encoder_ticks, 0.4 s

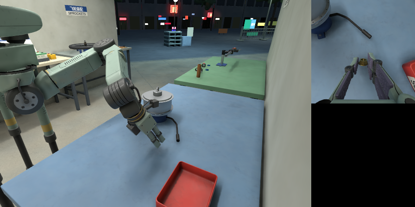R joints -56 112 91 120 99 92 -120, 715 62 846, 31 41 -86, 82 -57 2, 24. Torso joints 570. Base. Camera 851 -433 1234, -24 87 -43, 96 26 0
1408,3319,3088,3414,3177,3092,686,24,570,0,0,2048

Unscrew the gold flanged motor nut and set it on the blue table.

1519,3367,3208,3493,3340,3192,523,0,570,0,0,2048
